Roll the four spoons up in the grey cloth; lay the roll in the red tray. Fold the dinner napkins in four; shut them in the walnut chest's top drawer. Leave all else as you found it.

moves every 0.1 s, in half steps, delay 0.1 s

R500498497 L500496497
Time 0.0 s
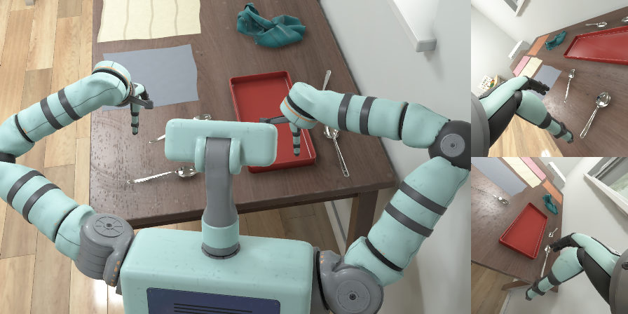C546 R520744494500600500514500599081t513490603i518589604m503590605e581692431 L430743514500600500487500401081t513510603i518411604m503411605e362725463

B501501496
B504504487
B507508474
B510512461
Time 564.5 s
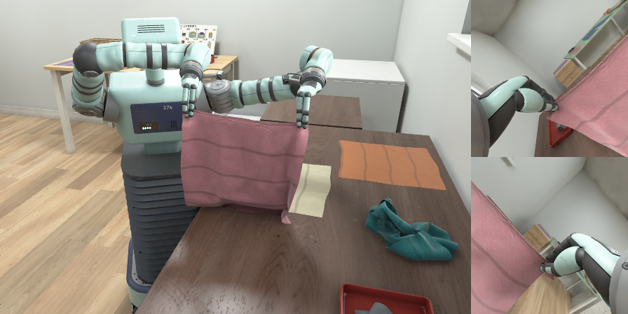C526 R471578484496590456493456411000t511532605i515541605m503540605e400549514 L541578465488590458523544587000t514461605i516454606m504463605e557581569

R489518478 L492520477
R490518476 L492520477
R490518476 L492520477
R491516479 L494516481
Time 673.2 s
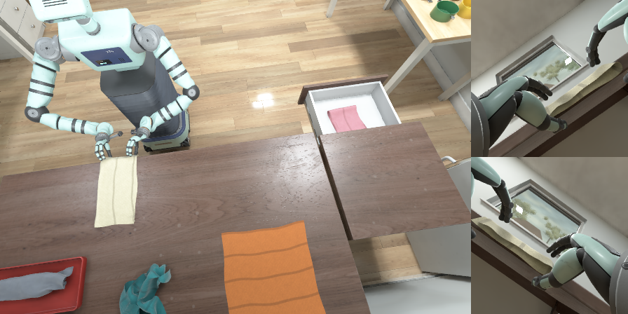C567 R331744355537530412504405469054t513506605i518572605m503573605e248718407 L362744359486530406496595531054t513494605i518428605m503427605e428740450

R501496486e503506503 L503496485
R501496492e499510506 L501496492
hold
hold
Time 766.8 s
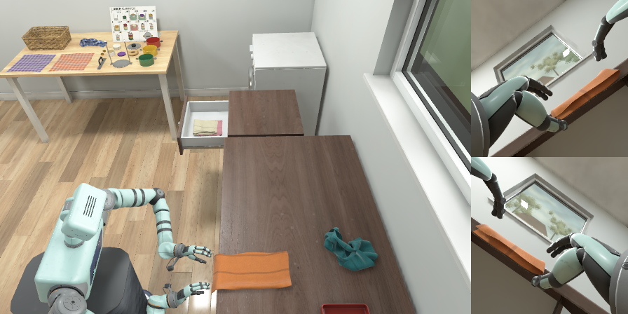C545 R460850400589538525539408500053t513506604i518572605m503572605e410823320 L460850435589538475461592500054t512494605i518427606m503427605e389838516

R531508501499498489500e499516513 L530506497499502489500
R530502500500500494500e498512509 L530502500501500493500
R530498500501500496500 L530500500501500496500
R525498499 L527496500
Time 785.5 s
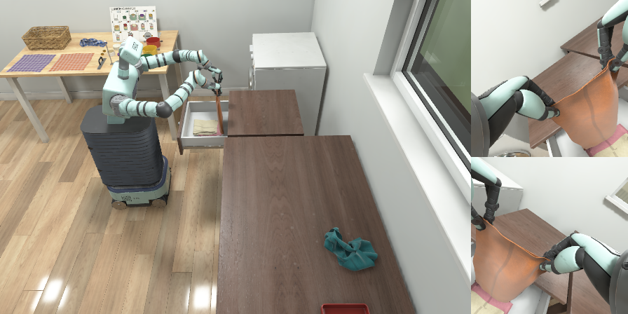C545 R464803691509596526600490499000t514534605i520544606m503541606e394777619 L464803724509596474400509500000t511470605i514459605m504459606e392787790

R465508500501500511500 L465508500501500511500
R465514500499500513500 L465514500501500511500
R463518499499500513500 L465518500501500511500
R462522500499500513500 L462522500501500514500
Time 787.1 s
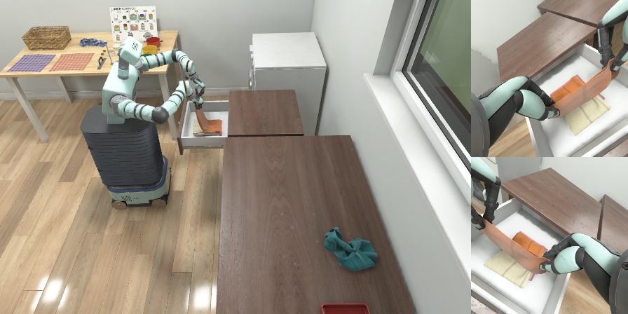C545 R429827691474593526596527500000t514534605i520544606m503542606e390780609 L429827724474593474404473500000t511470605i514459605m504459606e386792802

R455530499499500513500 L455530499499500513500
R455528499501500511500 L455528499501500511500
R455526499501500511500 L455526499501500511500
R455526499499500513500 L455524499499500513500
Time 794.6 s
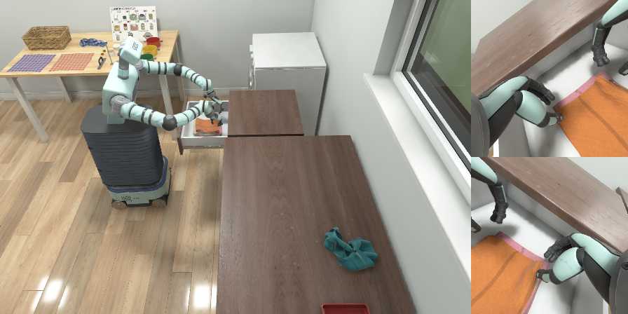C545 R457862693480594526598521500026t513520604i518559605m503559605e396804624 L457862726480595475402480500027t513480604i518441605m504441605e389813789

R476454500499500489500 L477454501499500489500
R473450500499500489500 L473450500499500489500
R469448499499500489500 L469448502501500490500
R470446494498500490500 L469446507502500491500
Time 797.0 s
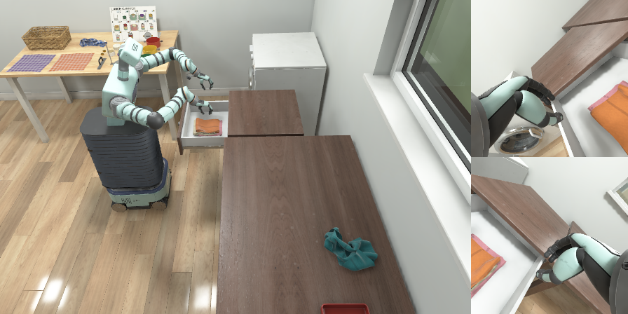C545 R447822668510599509599490504026t512520604i518559605m503559605e386780596 L444822738511599492401511496027t513480604i518441605m504441605e380791807

B508455499
B509449498
B509444498
B510440498
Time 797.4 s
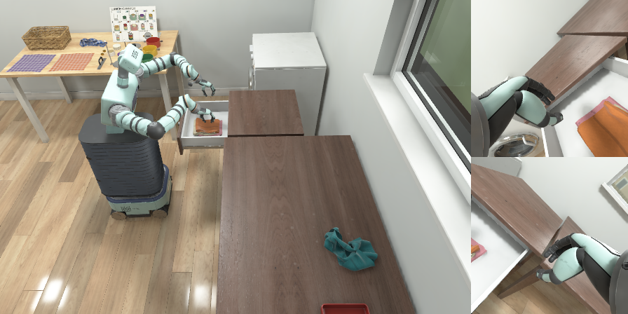C545 R451822646510599509599490503026t512520604i518559605m503559605e390780576 L449822716511599492401511496027t513480604i518441605m504441605e384791787

B511436498
B512433498
B512432498
B511432498
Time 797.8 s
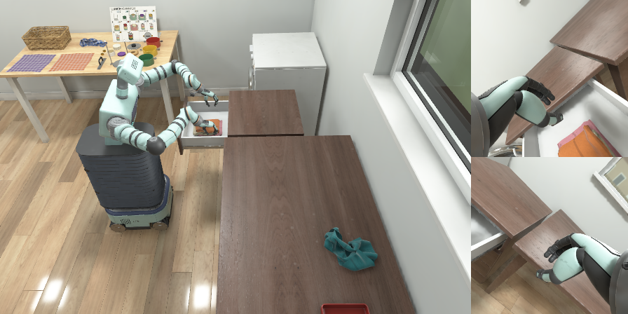C545 R457822616510599509599490503026t512520604i518559605m503559605e395780548 L455822686511599492401511497027t513480604i518441605m504441605e391791759

B511432498
R496494502499500499500 B511433498
R497496500 B511436498
B511440498
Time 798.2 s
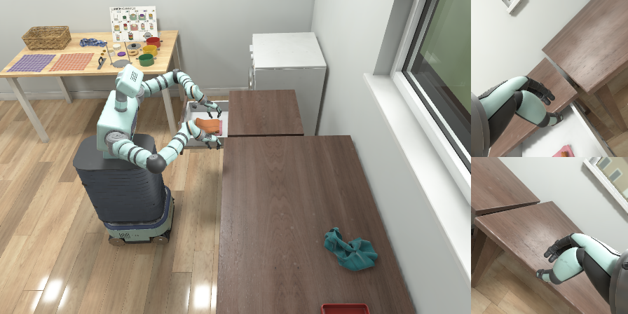C545 R463822585510599509599490502026t512520604i518559605m503559605e401780517 L461822655511599492401511498027t513480604i518441605m504441605e397791728

B510444498
B508449498
B507455499
B507461499
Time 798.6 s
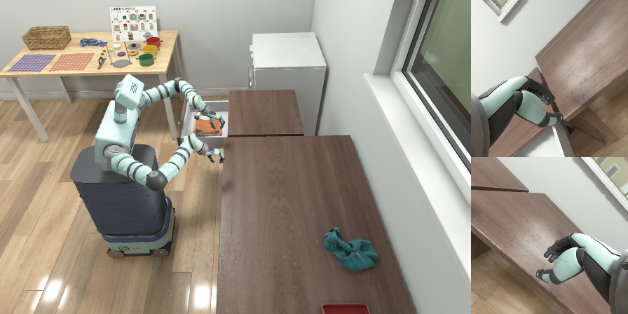C545 R468823560510599509599490502026t512520604i518559605m503559605e405780492 L466822630511599492401510498027t513480604i518441605m504441605e403791703

B506468499
B504476499
B503484499
B501492500
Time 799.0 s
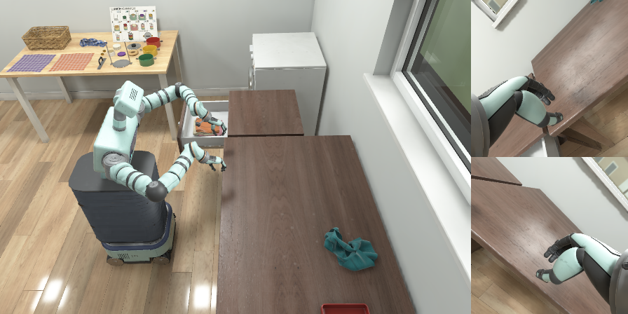C545 R470823546510599509599490501026t512520604i518559605m503559605e408780477 L469822617511599492401510498027t513480604i518441605m504441605e406791688

B501496500
B503494500
B507488500
B511481501
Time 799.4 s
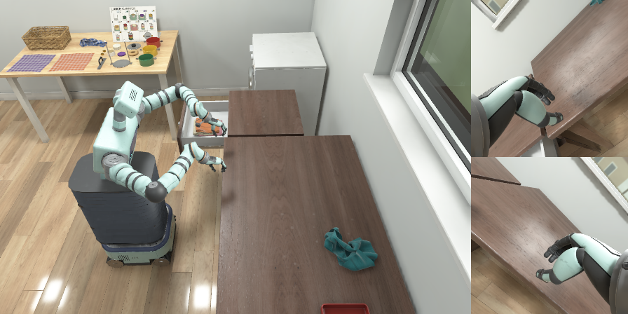C545 R470822545510599508599489501026t512520604i518559605m503559605e408780473 L470822615511599491401511498027t513480604i518441605m504441605e407791685

B515474501
B518468500
B520463500
B523459501
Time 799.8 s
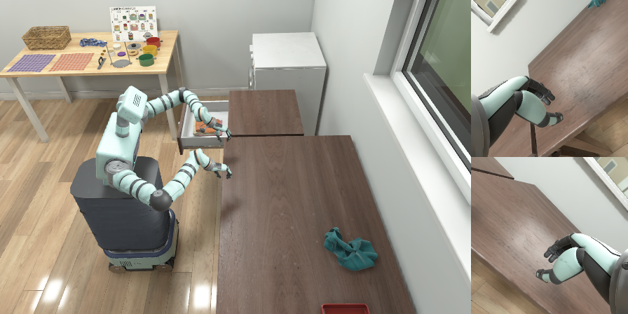C545 R478822532510599509599490501026t512520604i518559605m503559605e415780463 L477822602511599492401511498027t513480604i518441605m504441605e414791674

B525454501
B528450500
B530446500
B531443500
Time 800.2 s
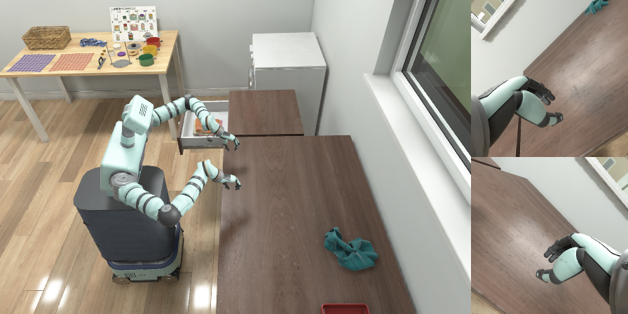C545 R490822512510599508599489502026t512520604i518559605m503559605e427780443 L489822582511599491401511498027t513480604i518441605m504441605e425791654

B532441501
B534440501
B534439500
B534438500
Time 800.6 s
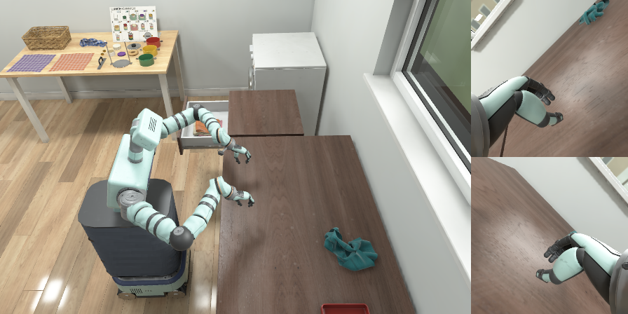C545 R505822486510599509599490502026t512520604i518559605m503559605e442780418 L504822556511599492401511498027t513480604i518441605m504441605e439791629

B534438501
B534439501
B532442500
B531444500
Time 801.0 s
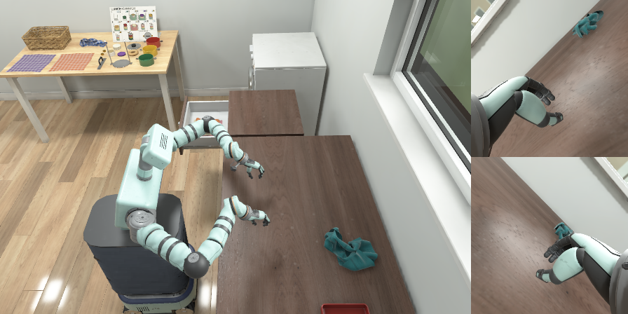C545 R521822459510599509599490502026t512520604i518559605m503559605e457780391 L520822529511599492401511498027t513480604i518441605m504441605e455791602

B530447501
B528451501
B525455500
B522460500
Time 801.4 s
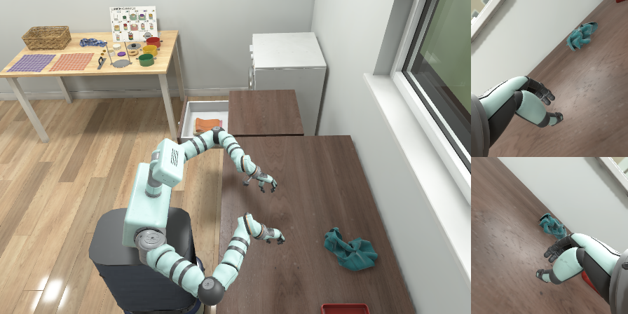C545 R535823436510599509599490502026t512520604i518559605m503559605e471780367 L533822507511599492401510498027t513480604i518441605m504441605e468791579

B519465501
B516470501
B513476500
B510482500
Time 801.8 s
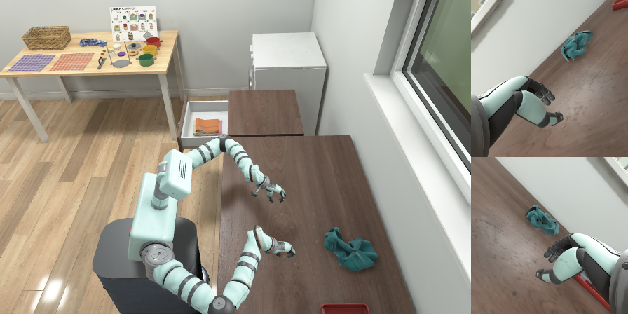C545 R543822422510599509599490502026t512520604i518559605m503559605e481780352 L541822492511599492401511497027t513480604i518441605m504441605e477791563

B507489500
B503495500
hold
hold
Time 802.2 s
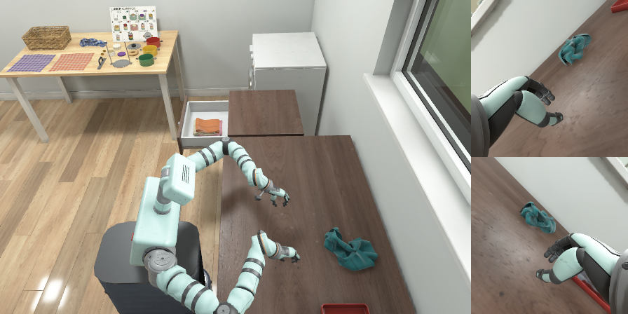C545 R546823418510599509599490502026t512520604i518559605m503559605e484780346 L544822488511599492401510498027t513480604i518441605m504441605e481791558

hold
hold
L504500496497498497500t500498500i500501500m500502500
L508500494494494495500i500501500m500501500
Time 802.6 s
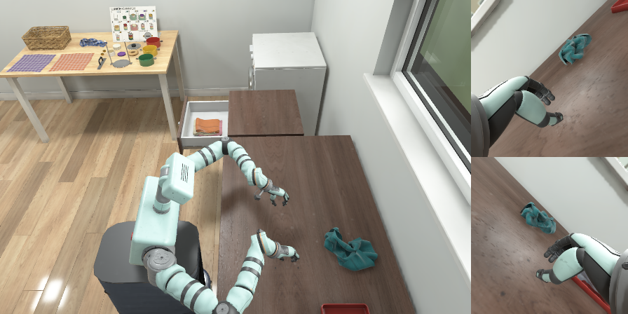C545 R545822418510599509599490502026t512520604i518559605m503559605e484780346 L544822488511599491401511497027t513480604i518441605m504441605e481791557

L514502491491488489500t501494499i500503499m500502499
L522504488488484484500t500498500i500503500m500502500
L526506483485482484500t500496499i500502500
L527508482484480482500t500501501i500499501
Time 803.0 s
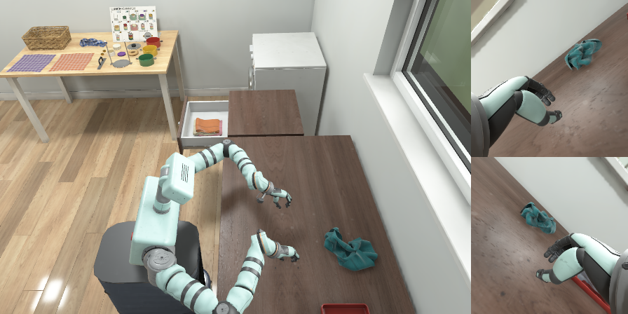C545 R545822418510599509599490502026t512520604i518559605m503559605e484780346 L549824486521597485403519486020t513476604i518444605m504443605e482794556

L527508482483480480500t500499500i500500501m500501500
L529508483483480480500t500494499i500504499m500502499
L529506483483480480500t500501500i500501500m499500500
L527508482482480481500
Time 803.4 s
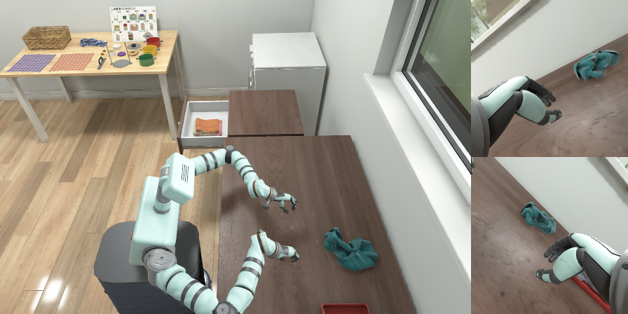C545 R545822418510599509599490502026t512520604i518559605m503559605e484780346 L556826482537590478410529469016t513474604i518445605m504445605e484801551

L529508480482480481500
L529508480483480480500
L527508482485482481500m501500500
L527508482485482481500
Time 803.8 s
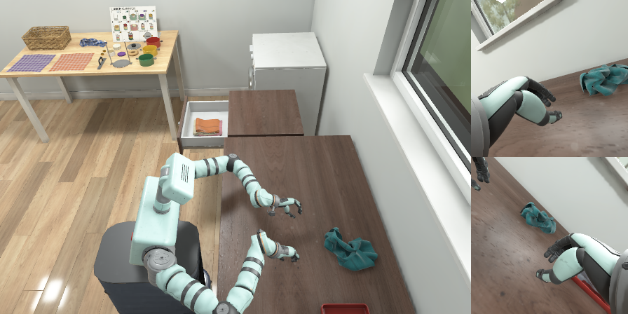C545 R545822418510599509599490502026t512520604i518559605m503559605e484780346 L564828477553580473420536451020t513477604i518444605m503444605e487808545

L527508482482480481500
L529510483482480481500e509524457
L530512484482484487500
L529512486482488490500
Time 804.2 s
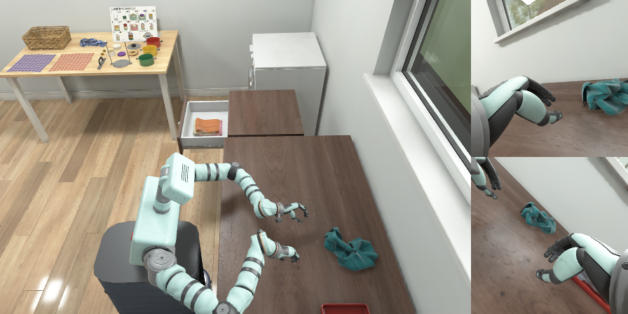C545 R546822418510599509599490502026t512520604i518559605m503559605e484780346 L571831473567569472433538436020t513477604i518444605m504444605e489815536

L528512487483490492500e503526464
L528514490481492497500e500532465
L526516492481494497500e497532465
L528514490480494495500e497528462
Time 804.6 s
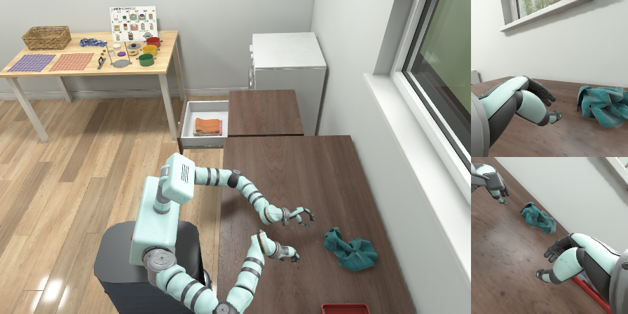C545 R546822418510599509599490502026t512520604i518559605m503559605e484780346 L578834470571562468440531426020t513477604i518444605m504444605e490821528

L528514490480492495500e497524459
L528514490481492497500e496522456
L528516490481494497500e498518455
L528516490481494497500e498514455
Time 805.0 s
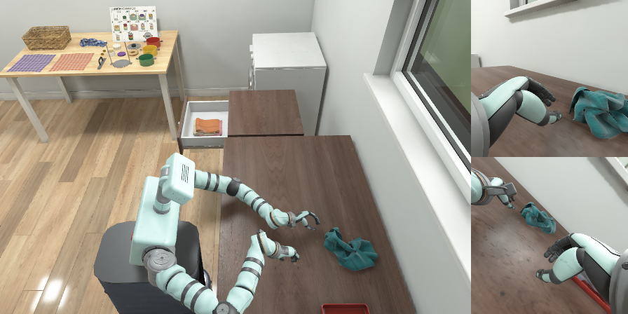C545 R545822418510599509599490502026t512520604i518559605m503559605e484780346 L585838468575555463445521419020t513477604i518444605m504444605e489826520

L526514492481494497500e498508455
L522512493484494497500e499504456
L517508496489494498500e500502465
L510504498491496498500e500500473
